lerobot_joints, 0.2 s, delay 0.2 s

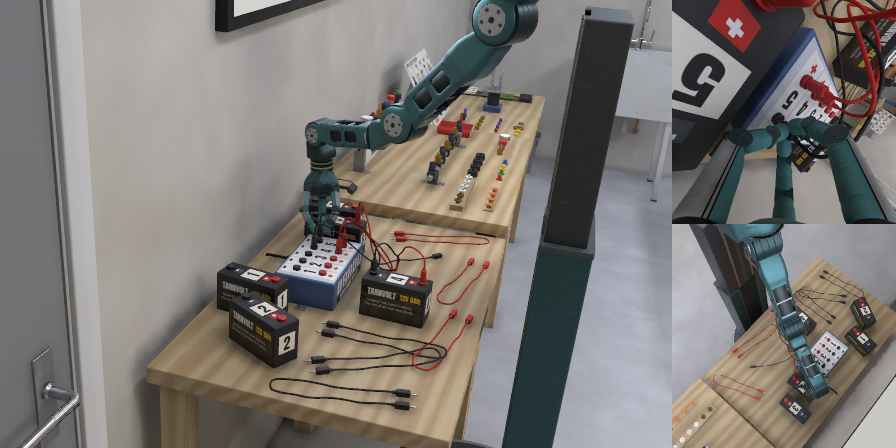R joints 23 33 46 -4 -82 -126, 470 -100 104, -21 60 -77, -14 77 63, 4, tips 0 -3 149, 12 7 151, -12 7 152. Torso joints 843. Base. Camera -56 1632 888, 25 -89 -39, -95 -30 6
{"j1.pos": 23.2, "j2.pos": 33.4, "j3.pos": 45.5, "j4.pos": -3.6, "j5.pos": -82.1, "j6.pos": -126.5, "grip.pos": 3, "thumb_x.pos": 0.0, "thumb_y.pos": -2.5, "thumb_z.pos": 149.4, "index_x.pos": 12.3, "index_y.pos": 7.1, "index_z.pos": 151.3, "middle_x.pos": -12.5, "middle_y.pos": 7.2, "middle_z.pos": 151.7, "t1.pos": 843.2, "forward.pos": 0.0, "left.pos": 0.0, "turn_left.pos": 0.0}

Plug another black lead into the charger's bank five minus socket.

{"j1.pos": 21.3, "j2.pos": 29.4, "j3.pos": 54.9, "j4.pos": -6.7, "j5.pos": -84.6, "j6.pos": -125.4, "grip.pos": 7, "thumb_x.pos": 0.0, "thumb_y.pos": -6.0, "thumb_z.pos": 149.3, "index_x.pos": 15.6, "index_y.pos": 8.9, "index_z.pos": 150.8, "middle_x.pos": -15.8, "middle_y.pos": 9.0, "middle_z.pos": 151.2, "t1.pos": 843.2, "forward.pos": 0.0, "left.pos": 0.0, "turn_left.pos": 0.0}
